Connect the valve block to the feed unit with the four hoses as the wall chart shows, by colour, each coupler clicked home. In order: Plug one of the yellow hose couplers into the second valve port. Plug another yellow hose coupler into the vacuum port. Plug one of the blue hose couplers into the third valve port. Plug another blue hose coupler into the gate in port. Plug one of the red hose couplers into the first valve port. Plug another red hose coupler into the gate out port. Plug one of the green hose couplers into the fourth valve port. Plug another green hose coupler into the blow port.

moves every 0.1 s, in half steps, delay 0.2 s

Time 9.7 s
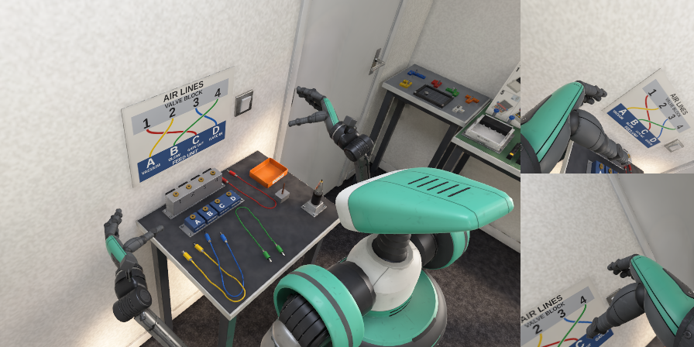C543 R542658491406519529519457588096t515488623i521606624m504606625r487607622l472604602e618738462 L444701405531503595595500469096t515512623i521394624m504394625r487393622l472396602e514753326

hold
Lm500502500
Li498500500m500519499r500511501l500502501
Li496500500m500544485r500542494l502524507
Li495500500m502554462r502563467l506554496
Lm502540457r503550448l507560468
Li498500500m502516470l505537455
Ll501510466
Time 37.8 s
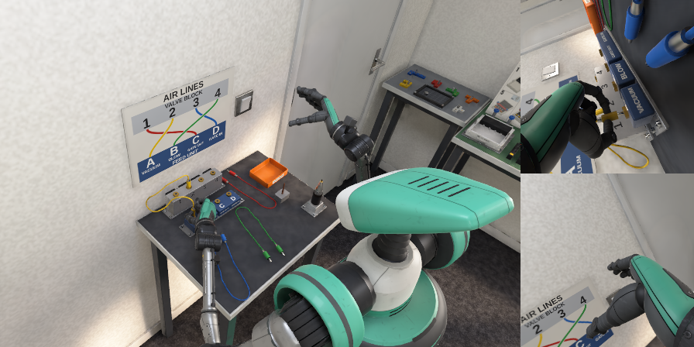C543 R542658491406519529519457588096t515488623i521606624m504606625r487607622l472604602e618738462 L469755468427536558439505421002t518466606i522443609m506455562r490457555l478458550e501747338

Lt504480489i504518488
L500506500t504478486i504520485
L499512497t504477486i505521485
L498518496
L498522496
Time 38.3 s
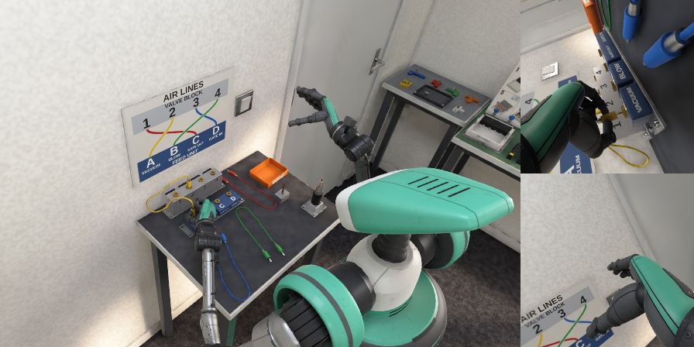C543 R542658491406519529519457588096t515488623i521606624m504606625r487607622l472604602e618738462 L469755467427536558440505420001t517465606i519443608m506455562r490457556l478458551e501747338

L498526496
L496528495
L496532495
L495534494
L495534494
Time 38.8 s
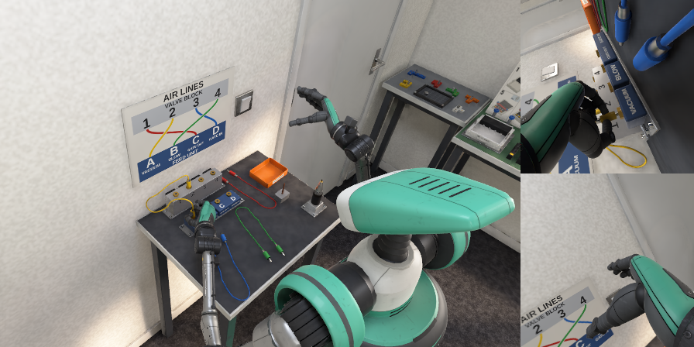C543 R542658491406519529519457588096t515488623i521606624m504606625r487607622l472604602e618738462 L469757467427535558439506421001t516464606i518443608m506455562r490457556l478458551e501747337

hold
hold
L497516498
L498506499
L498498499e503502502
L498494499
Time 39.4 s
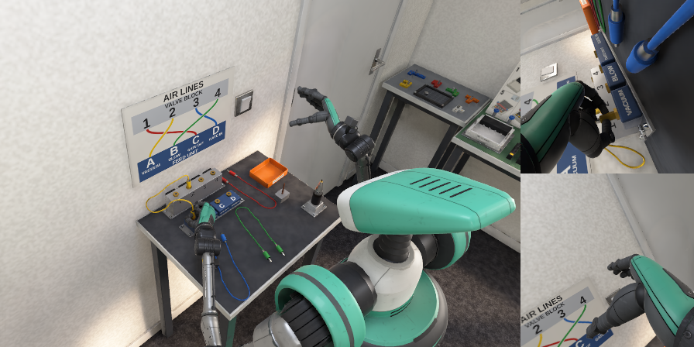C543 R542658491406518529519457588096t515488623i521606624m504606625r487607622l472604602e618738462 L469758467427535558440506421000t515464606i518442608m506455562r490457556l478458551e502747337

L498494499
hold
hold
L498498499t501488493i502512493
Lt499500500i500501500
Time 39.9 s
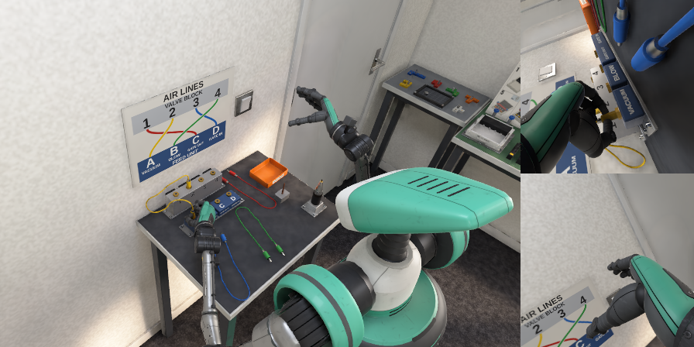C543 R542658491406519529519457588096t515488623i521606624m504606625r487607622l472604602e618738462 L468758467427536558440505420001t517464606i518443608m506455562r490457556l478458551e502748338

L501498498t500501500i500499500
L502494497t500502500i500499500
L516472487499498497500t500502500i500499499
L534446479498496492500t500503501i500498499
L550416481500486476500t500507501i499491499m500501504r500502503l501502502
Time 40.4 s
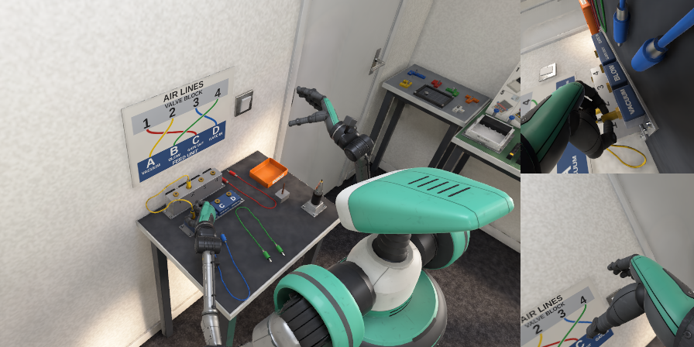C543 R542658491406519529519457588096t515488623i521606624m504606625r487607622l472604602e618738462 L469757467427536558440505420004t517466607i518441609m506455562r490457556l478458551e502748338

L552398487499476458500t499510498i498487499m500502507r500501503l500501502
L544394496502466448500t500509499m500502507r500502506l501502505
L530402501502462443500m500500506r500500504
L522412503504458445500i500499500m500500505r500501502
L521422497506456448500r500500502l500500502e510484592
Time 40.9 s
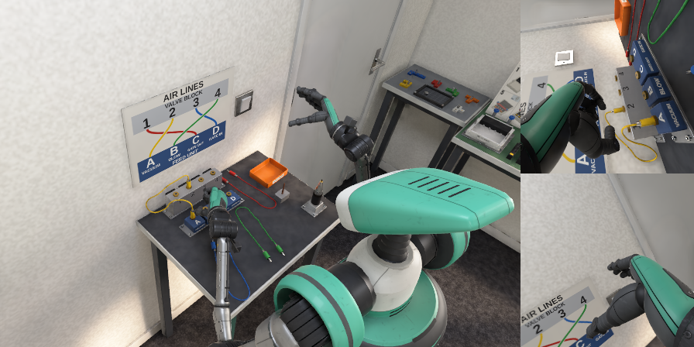C543 R542658491406519529519457588096t515488623i521606624m504606625r487607622l472604602e618738462 L479737462431554547455518413020t517477606i517428608m506457569r490458560l478460554e508751345

L523436487508452450500t499500500e484474562
L526448476510450454500r500500502l500500502e473470540
L528470466512450455500r500500502l500500502e480480523
L530494463513450456500e495492511
L525518466514448459500r500501501e499502497
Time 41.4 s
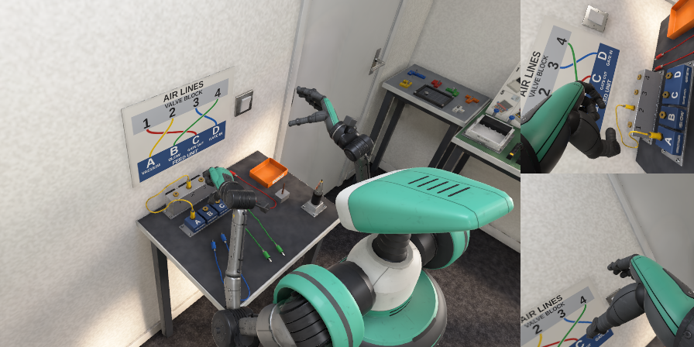C543 R542658491406519529519457588096t515488623i521606624m504606625r487607622l472604602e618738462 L485720459448581527503534406022t516479606i517427607m506457574r490459564l478461558e509748364

L518534474514446461500r500501501e512508493
L510546478516446462500e512512489
L506550480518446464500e520514489
L500552483518444466500e511512488
L499554484517442468500e517512490
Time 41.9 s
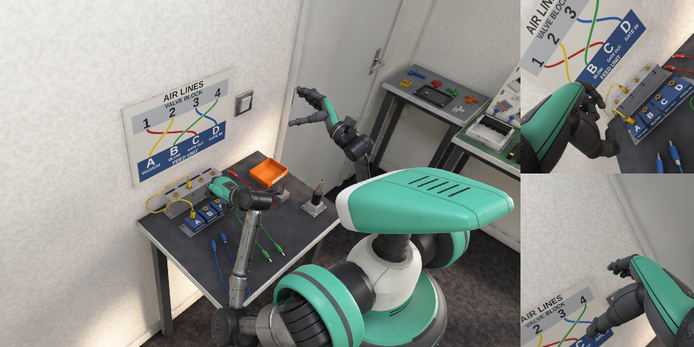C543 R542658491406519529519457588096t515488623i521606624m504606625r487607622l472604602e618738462 L491724452468593520551534421022t516479606i517427607m506457574r490460566l478461559e510748363

L496558485518442471500e511510488
L496560485519442472500e522514489
L494562481518440474500e537520492
L495566479519440476500e552522494
L496574478517438478500e556524490
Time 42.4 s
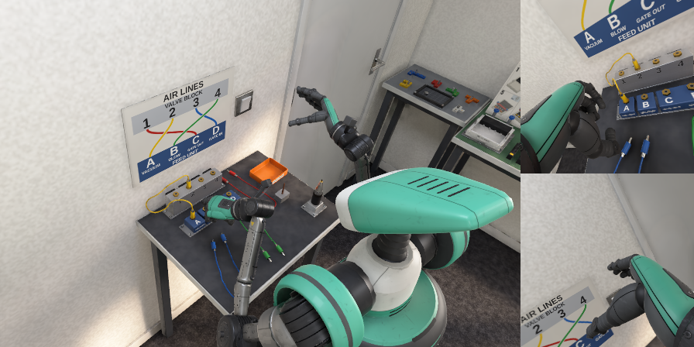C543 R542658491406519529519457588096t515488623i521606624m504606625r487607622l472604602e618738462 L491740447487596525592521468022t516479606i517427607m506457574r490460566l478461559e514752360

L497580476518440481500
L497578479515452486500
L499568484508468491500
L498542492503484495500
L499516497501494498500
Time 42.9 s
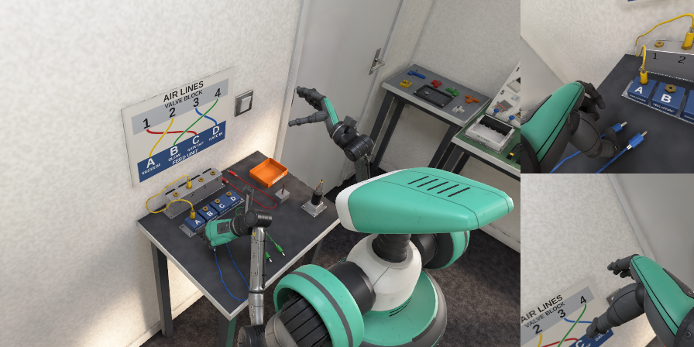C543 R542658491406519529519457588096t515488623i521606624m504606625r487607622l472604602e618738462 L490758442491593534598503519022t516479606i517427607m506457574r490460566l478461559e528758356

hold
hold
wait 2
L502512504502502501500t501495500i501505500
L503528507503504499500
L502536504503504499500i501505500
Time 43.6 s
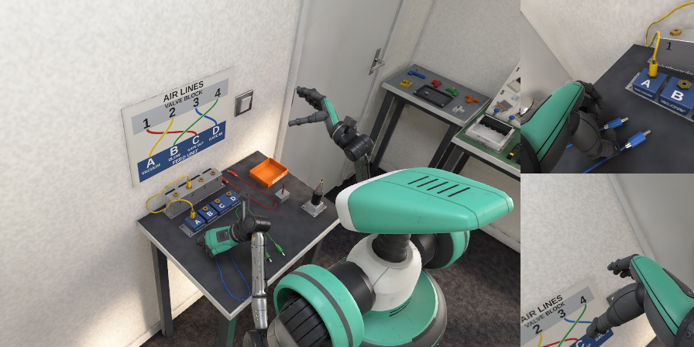C543 R542658491406519529519457588096t515488623i521606624m504606625r487607622l472604602e618738462 L490764441490593535596500526022t516479606i517427607m506457574r490460566l478461559e530759355

L501532503i500505500e500502483
L502526501t500499500i500505500e491500484
L500518500t500498500i500505500e486498488
L498510499t500497500i500505500
Lt500496500i500505500
